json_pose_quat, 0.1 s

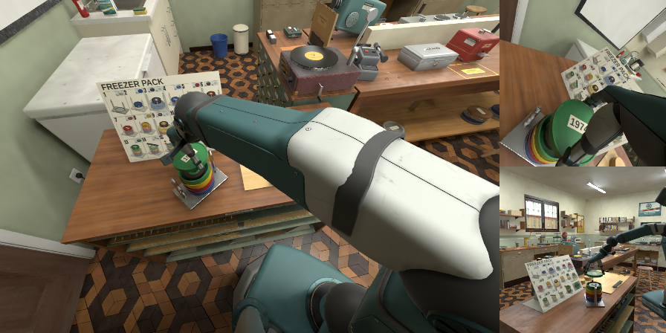R 190 527 1008, 1 0 -100, 26 97 0, 96, tips 15 -15 122, 22 104 125, 4 103 126. Base. Head 30 56. Camera 2 208 1421, 49 28 -83, 49 -87 0
{"arm": {"position": [0.190, 0.527, 1.008], "rotation": [0.002, 0.132, 0.991, 0.001], "gripper": 0.096, "thumb": [0.015, -0.015, 0.122], "index": [0.022, 0.104, 0.125], "middle": [0.004, 0.103, 0.126]}, "base": [0.000, 0.000, 0.000], "head": [0.518, 0.976]}

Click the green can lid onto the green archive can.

{"arm": {"position": [0.186, 0.530, 1.008], "rotation": [-0.001, 0.131, 0.991, 0.002], "gripper": 0.089, "thumb": [0.015, 0.002, 0.126], "index": [0.021, 0.094, 0.127], "middle": [0.004, 0.097, 0.126]}}
